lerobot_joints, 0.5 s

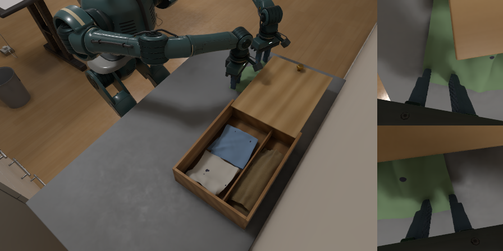R joints 96 -12 -108 53 -74 79 56, 501 109 15, -1 0 -100, 11 -99 0, 29. L joints 95 48 -103 85 -86 82 14, 520 287 16, -1 0 -100, -39 -92 0, 30. Torso joints 259. Base. Camera 841 -560 739, -40 43 -80, 79 62 -6
{"right_j1.pos": 95.5, "right_j2.pos": -12.3, "right_j3.pos": -107.6, "right_j4.pos": 52.5, "right_j5.pos": -73.7, "right_j6.pos": 78.8, "right_j7.pos": 56.0, "right_grip.pos": 26, "left_j1.pos": 94.8, "left_j2.pos": 48.1, "left_j3.pos": -102.7, "left_j4.pos": 85.1, "left_j5.pos": -85.8, "left_j6.pos": 81.7, "left_j7.pos": 13.5, "left_grip.pos": 27, "t1.pos": 259.1, "forward.pos": 0.0, "left.pos": 0.0, "turn_left.pos": 0.0}

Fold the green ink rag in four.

{"right_j1.pos": 94.6, "right_j2.pos": -12.7, "right_j3.pos": -108.0, "right_j4.pos": 51.8, "right_j5.pos": -74.0, "right_j6.pos": 78.3, "right_j7.pos": 55.7, "right_grip.pos": 26, "left_j1.pos": 94.1, "left_j2.pos": 48.0, "left_j3.pos": -102.9, "left_j4.pos": 84.8, "left_j5.pos": -86.2, "left_j6.pos": 80.9, "left_j7.pos": 13.5, "left_grip.pos": 24, "t1.pos": 258.8, "forward.pos": 0.0, "left.pos": 0.1, "turn_left.pos": 0.0}
